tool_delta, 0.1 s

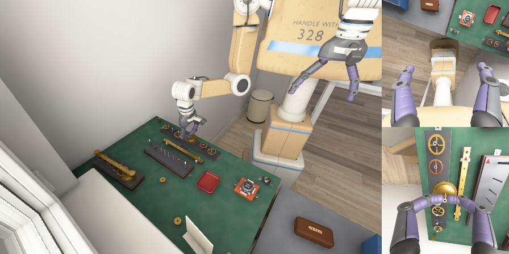R -14 537 578, 8 99 7, -62 10 -78, 3, tips 0 -11 129, 0 9 130. L 365 257 449, 0 100 0, -95 0 31, 126, tips 0 75 146, 0 -74 147. Base. Camera 1448, -2 64 77, 100 2 0

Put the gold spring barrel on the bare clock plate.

R507532496502499500497t500503499i500494497 L501501500500500500500 B500500500
